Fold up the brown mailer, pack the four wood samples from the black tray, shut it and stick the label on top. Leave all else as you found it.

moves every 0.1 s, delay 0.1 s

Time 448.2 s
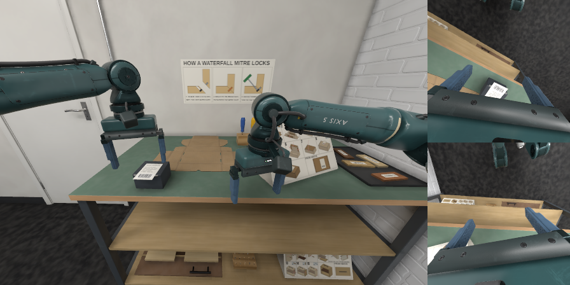C523 R523570323500600499404500474110e596527307 L447555337500600500403500474110e404513277 E484523

hold
R500498500 L500499500
R500495500e500495500 L500495500e500495500
R500489500e500489500 L500489500e500488500
R500484500e500483500 L500483500e500482500
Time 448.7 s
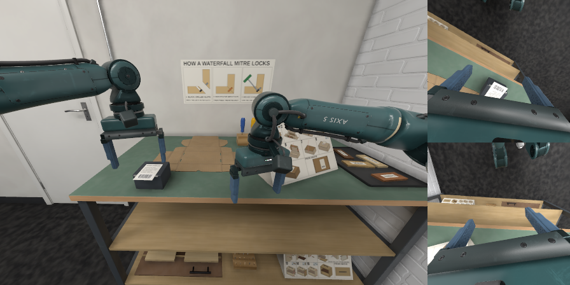C523 R523570323500600499403500474110e596527307 L447555337500600500403500474110e404514277 E484523

R500479500e500479500 L500479500e500480500
R500475500e500477500 L500475500e501478500
R500473500e499477500 L500474500e501477500
R500475500e500477500 L500475500e501477500
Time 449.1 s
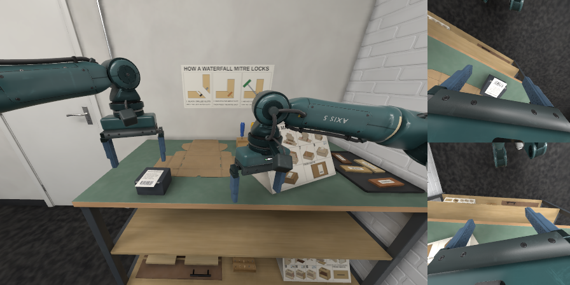C523 R523569323500600499404500474110e596527307 L447554337500600500403500474110e404514277 E484523

R500478500e500478500 L500477500e500478500
R500479500e500478500 L500478500e500478500
R500479500e500478500 L500479500e500478500
R500478500e500478500 L500478500e500478500
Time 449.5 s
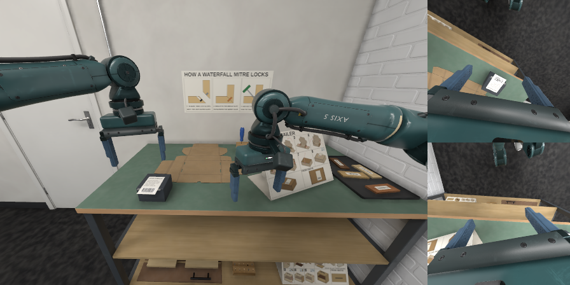C523 R523569323500600499404500474110e596527307 L447554337500600500403500474110e404514277 E484523

R500479500e500478500 L500479500e500479500
R500479500e500479500 L500480500e500479500
R500478500e500479500 L500479500e500479500
R500479500e500479500 L500479500e500479500
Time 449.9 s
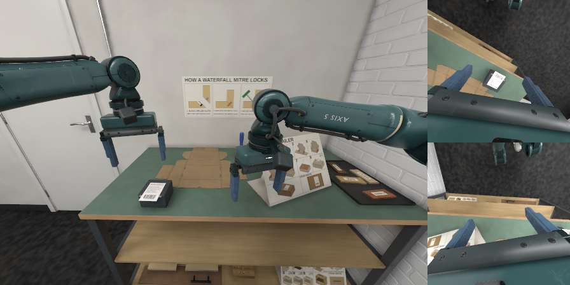C523 R523568323500600499404500474110e596527307 L447554337500600500403500474110e405514277 E484523

R500481500e500480500 L500480500e500480500
R500480500e500480500 L500481500e500480500
R500480500e500480500 L500480500e500480500
R500480500e500480500 L500479500e500480500
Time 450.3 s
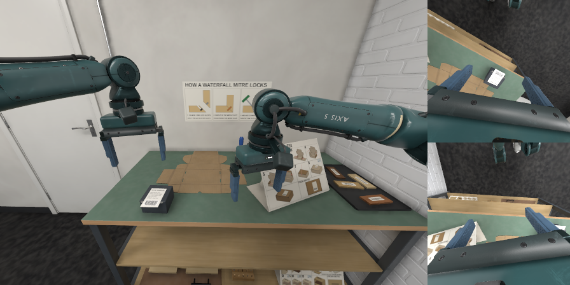C523 R523568323500600499404500474110e596527307 L447554337500600500403500474110e405513276 E484523

R500480500e500480500 L500480500e500480500
R500480500e500480500 L500481500e500480500
R500480500e500480500 L500481500e500480500
R500483500e500481500 L500482500e499481500
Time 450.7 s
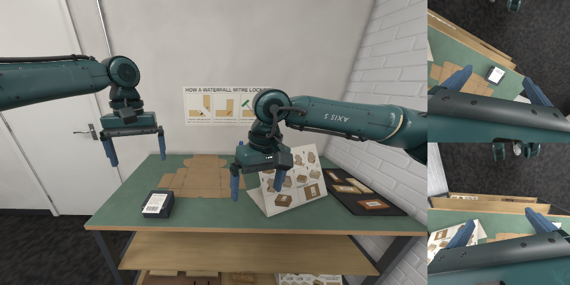C523 R523568323500600499404500474110e596527307 L447554337500600500403500474110e405513276 E484523

R500487500e501482501 L500487500e498482500
R500493500e501489501 L500492500e498488500
hold
L500500500
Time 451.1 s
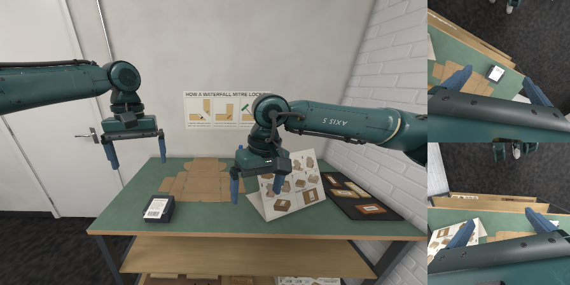C523 R523571323500600499404500474110e596527307 L447556337500600500403500474110e404513277 E484523

hold
hold
hold
B502501499
B507505494
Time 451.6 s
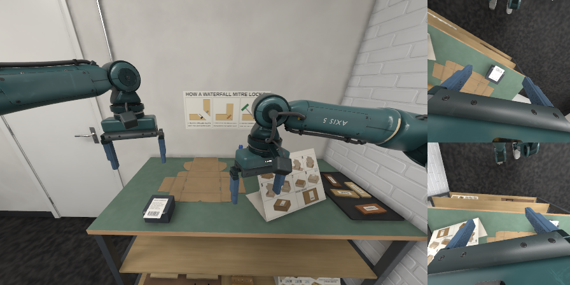C523 R523571323500600499403500474110e596527307 L447556337500600500403500474110e404513277 E484523

B515512487
B524518480
B532524474
B538528469
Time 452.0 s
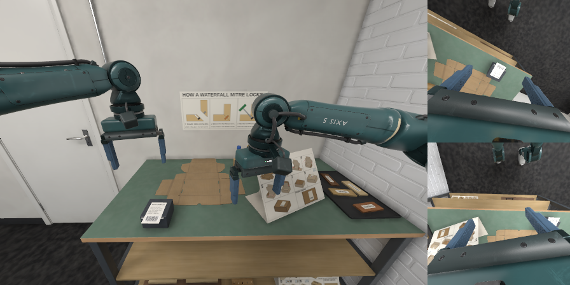C523 R523571323500600499404500474110e597527307 L447556337500600500403500474110e405513275 E484523

B542531465
B545533463
B546534462
B545534462
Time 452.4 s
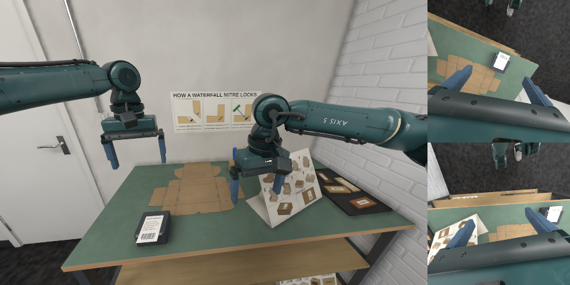C523 R523571323500600499404500474110e597527307 L447556337500600500403500474110e406513274 E484523

B543532464
B539528468
B534524472
B526520478
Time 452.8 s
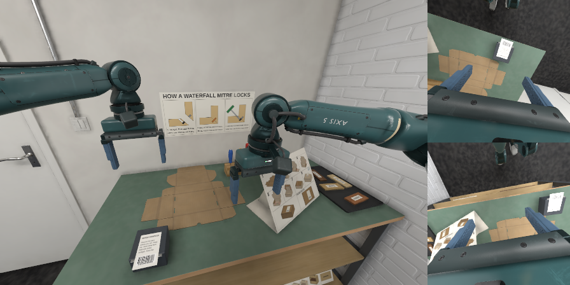C523 R523571323500600499403500474110e597527307 L447556337500600500403500474110e405513274 E484523

B518514484
B510507492
hold
hold
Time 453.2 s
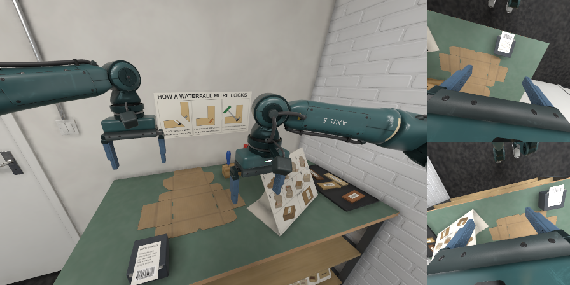C523 R523571323500600499403500474110e597527307 L447556337500600500403500474110e404513276 E484523

hold
hold
hold
hold
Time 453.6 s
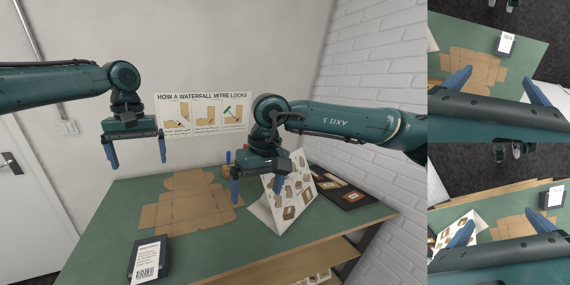C523 R523571323500600499404500474110e596527307 L447556337500600500403500474110e404513277 E484523

hold
E501502
E507519
E519548
E531579
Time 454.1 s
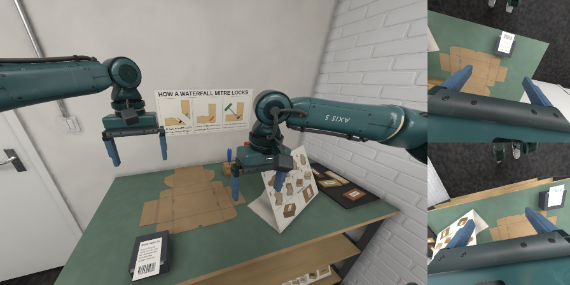C525 R524570323500600499403500475110e597526306 L448555338500600500403500475110e405512278 E485525

E538597
E536593
E526568
hold
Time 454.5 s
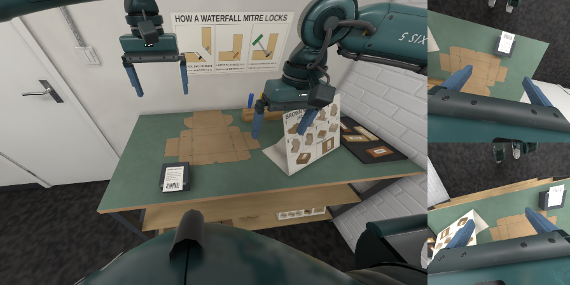C547 R538562319500600499401500490110e607518292 L465547345500600500401500490110e413505292 E494546

hold
hold
hold
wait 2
L503518499499511501495
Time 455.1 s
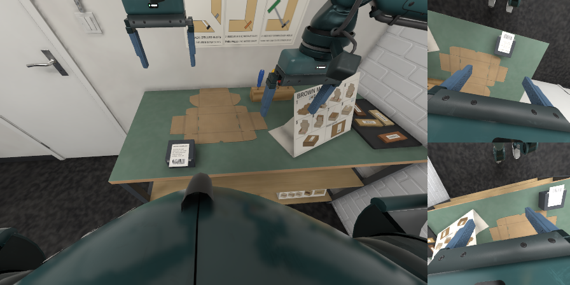C552 R541561318500600499400500493110e609517289 L469546347500600500400500493110e415503296 E496551

L506537498499522501490
L508547497499527501500
L507546497499528501495e499520509
L507545497498528502500e502519509
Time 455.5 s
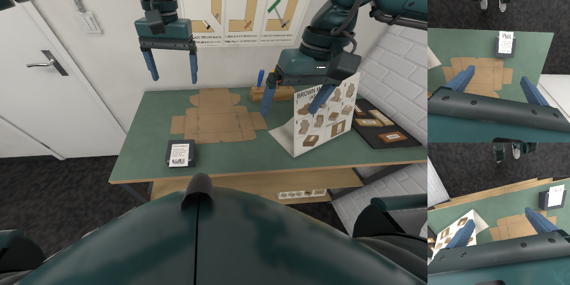C552 R541561318500600499400500493110e609517289 L471558346499600499402499518100e414509299 E496551

L508544497498527502495e504520509
L508545497498527501500e504521509
L507546498499527501495
L507545497499527501500
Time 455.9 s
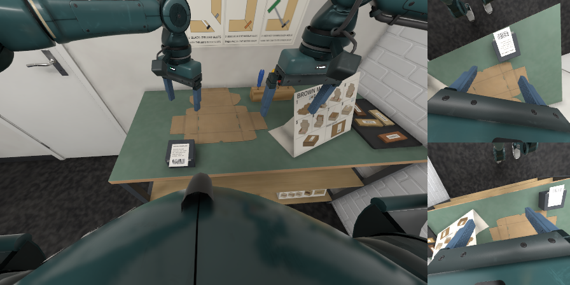C552 R541560318500600499400500493110e609517289 L474577345496600497417498555090e415518303 E496551

L508545497499527501495
L508545497499527501500
L508545497499527501495e511521507
L507544497498527502500
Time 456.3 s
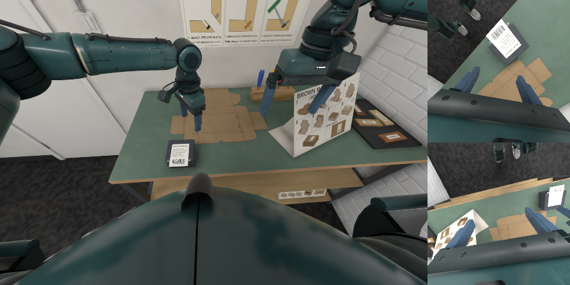C552 R541561318500600499400500493110e609517289 L477596344493600498445498583080e418528306 E496551

L507545497499527502495
L507545498499527501500
L507542498499525501500
L505526498499516501500
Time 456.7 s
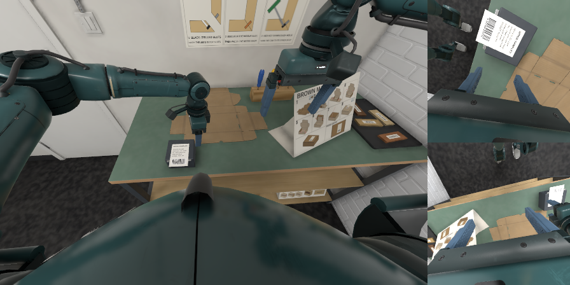C552 R541560318500600499400500493110e609517289 L480615343490600499482499598070e423538308 E496551

hold
L500500500
hold
L500502500500500500497
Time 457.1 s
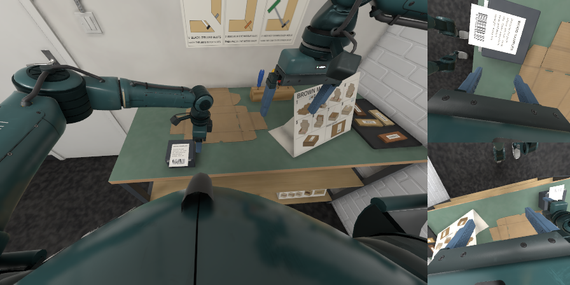C552 R541560318500600499400500493110e609517289 L481622342489599499496500600070e425542309 E496551

L499516501500500500497e503505500
L498532501
L497539501
L497540500
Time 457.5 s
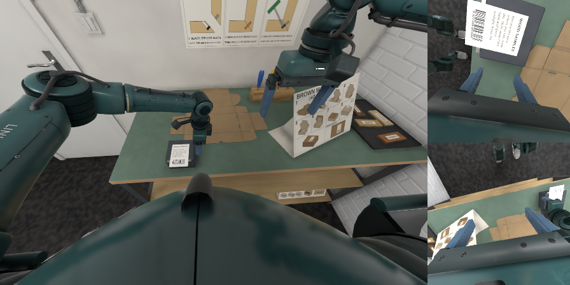C552 R541561318500600499400500493110e609517289 L481629343489599499496500600067e426546309 E496551

L496534501
L495527500
L496515500
hold
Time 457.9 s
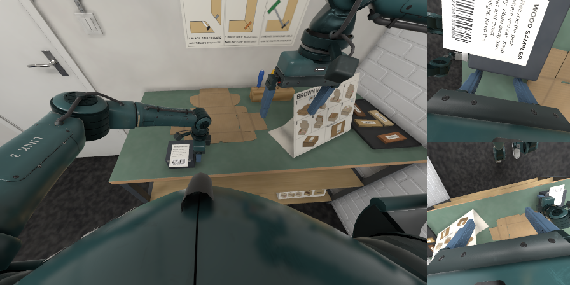C552 R541561318500600499400500493110e609517289 L479644343489599499496500600067e428555308 E496551

hold
hold
L499500500
L496500500
L494500500
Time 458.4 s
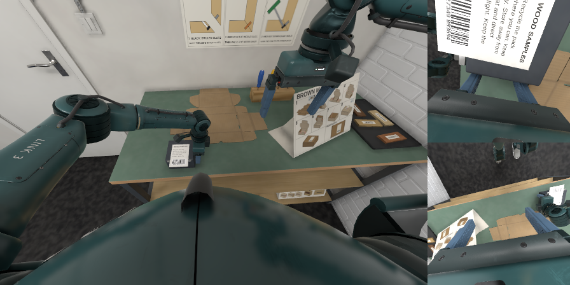C552 R541561318500600499400500493110e609517289 L479645343489599499496500600067e428556308 E496551

L494499500
L493500500e495495500
L490500500
L488501500500500501500
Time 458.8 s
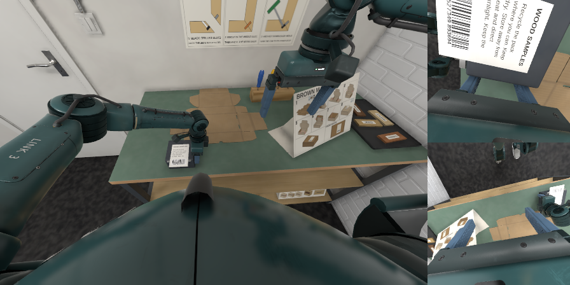C552 R540561318500600499400500493110e609517289 L478644342491600500495500600067e426555308 E496551

L486501500
L485501500
hold
hold
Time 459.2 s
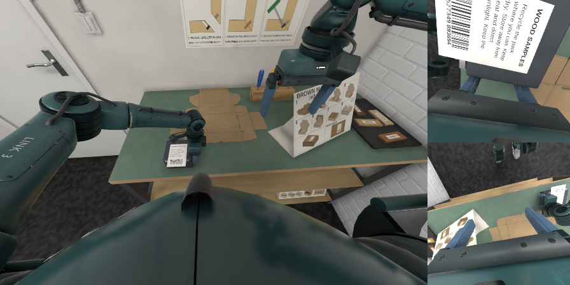C552 R540561318500600499400500493110e609517289 L475644342492600500496500600067e423554307 E496551

hold
L478501499
L462501498
L450502498
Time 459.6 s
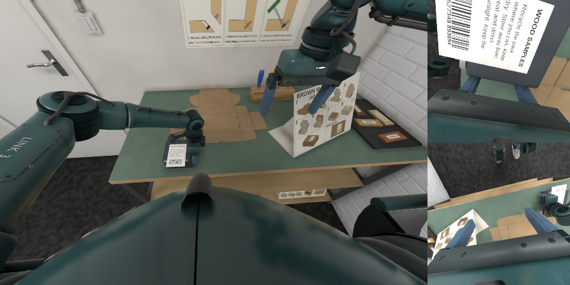C552 R540561318500600499400499493110e609517289 L474644342493600500496500600067e421553307 E496551

L452502497e471493492
L455501497500498502500
L455501497
L455501497
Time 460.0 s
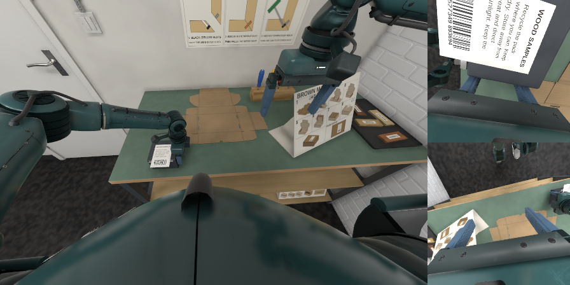C552 R540561318500600499400500493110e609517289 L457644341492600500495499600067e409551303 E496551

L454501497
L454501497499499503500
L454501496e478494487
L455501496e479494486
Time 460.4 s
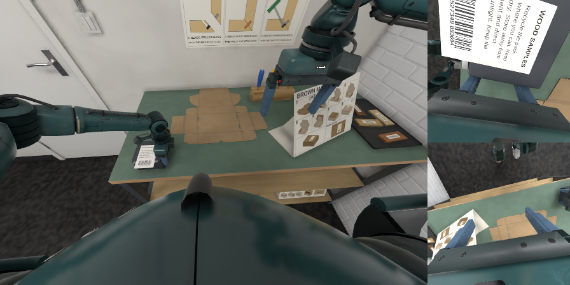C552 R540561318500600499400500493110e609517289 L441644340492600500495499600067e398550298 E496551

L454501497499498502500e479495485
L457502497
L459502496
L464501497
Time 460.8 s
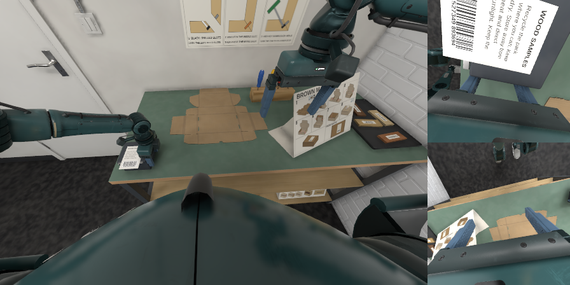C552 R541561318500600499400500493110e609517289 L426644339492600499494500600067e390548292 E496551

L470501497
L480501498
hold
hold
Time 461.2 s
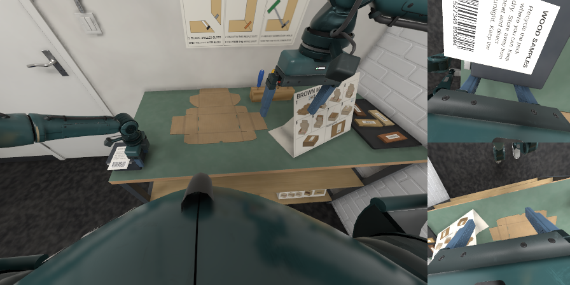C552 R540561318500600499400500493110e609517289 L417644338492600499494500600067e385548288 E496551

L509489501500499502495
L526477502500499502480
L538466506e514482514
L538464508500498500486e515481515
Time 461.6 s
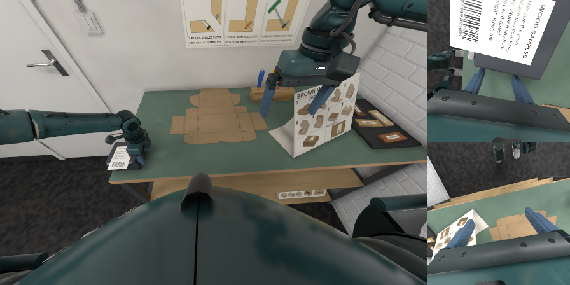C552 R541561318500600499400500493110e610517289 L422640339490600500493500600054e387546289 E496551

L535472516503489497500
L531485523507479494493
L529497530510473492500
L528504534510471491494
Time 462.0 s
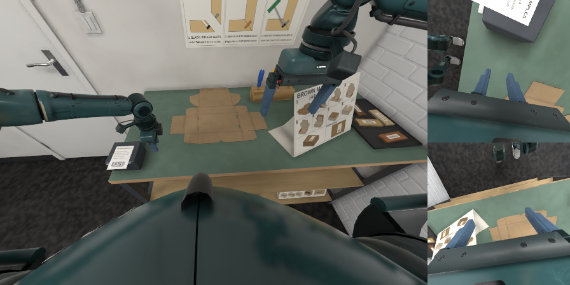C552 R541560318500600499400500493110e609517289 L436628345494600503478495597033e392541295 E496551

L528505537511470491500
L528505537511470491493e522508513
L528505536511470491500
L527506536511470491494
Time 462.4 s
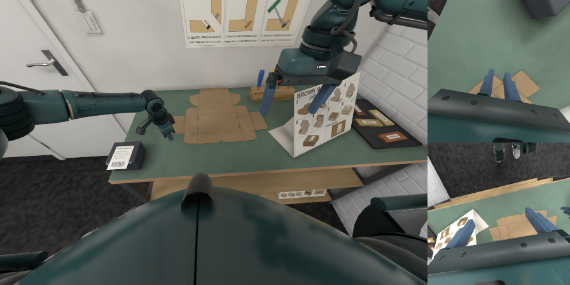C552 R541560318500600499400500493110e609517289 L448629360502599517438488578020e401545300 E496551

L528506537512470491500
L528505537512470491495
L528505537511470491500e537512511
L528505537511470491493e542513510
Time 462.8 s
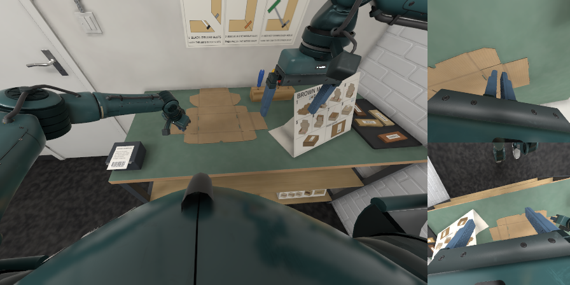C552 R541560318500600499400500493110e609517289 L460632375504594533410489542007e413550305 E496551

L528505537512470491500e547516508
L526505535511472492500e551518504
L516503522507482495500
L506501508504493498500
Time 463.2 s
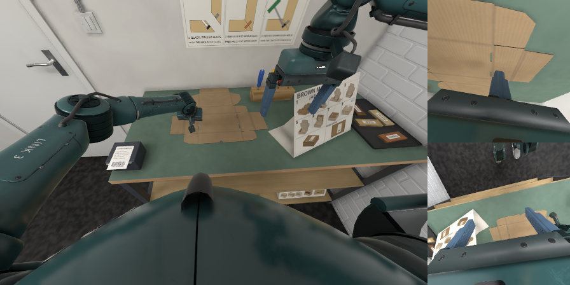C552 R541561318500600499400500493110e609517289 L472634390498588547400498499000e432557308 E496551

hold
hold
hold
R499501500500500501500
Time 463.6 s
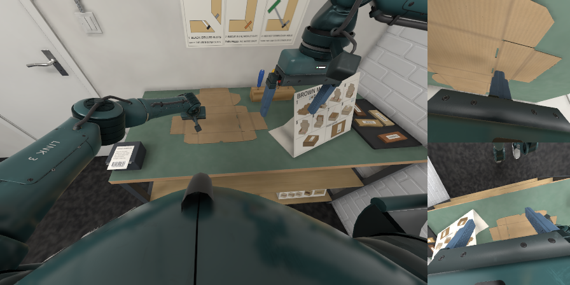C552 R541561318500600499400500493110e609517289 L473634392497587550400500493000e435558308 E496551

R495502499499501503500
R490503498497503505500
R484504497495505508500
R479504496493506511500
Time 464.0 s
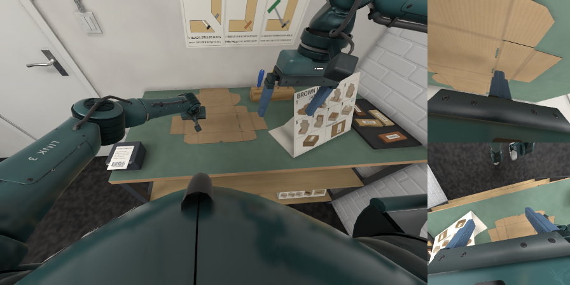C552 R538561318496600497400496495110e609518289 L473634392497586550400500493000e435558308 E496551

R474504495491508514500e499504503
R469503494489511516500e499505503
R464500495487513518500e499506504
R460497496484516521500e499510505
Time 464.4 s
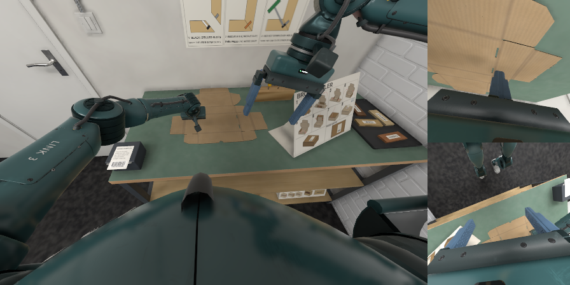C552 R528563316476596487403477509110e609519291 L473634392496586550400500493000e435558308 E496551

R458493499482519522500e500512505
R457489503479522523500e499514506
R456485510476525524500e499515506
R458481518473528525500e498516506
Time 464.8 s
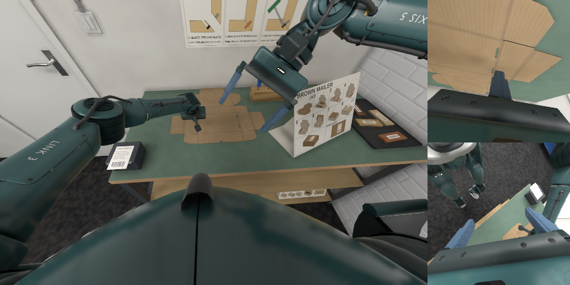C552 R510560316444579475420456542110e608524294 L473634392496586550400500493000e435558308 E496551

R462479527470531525500e500516504
R467479538467533524500e499517505
R474482549464536523500e497518506
R484488559462537522500e499520504
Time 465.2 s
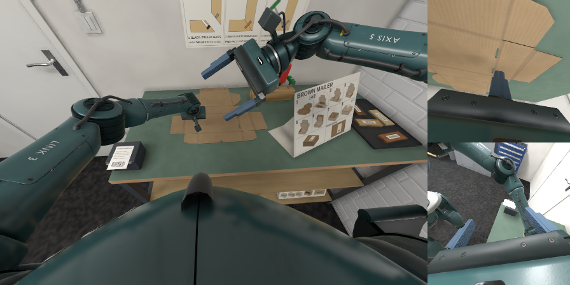C552 R494552327411542481464464586110e607530296 L473634392496586550400500493000e435558308 E496551

R496497569460540522500e499521503
R508509576458541521500e498521503
R520523585451544521500e496522504
R532538590445547523500
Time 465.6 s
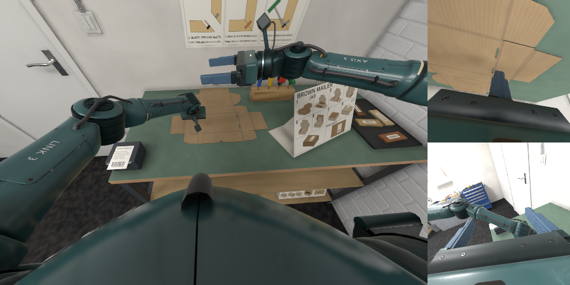C552 R491550354403513520522518596110e605538298 L473634392496586550400500493000e435558308 E496551

R544554587443548526500
R549560575446546528500
R543550559452541530500e487520508
R537541547457538532500e485515509
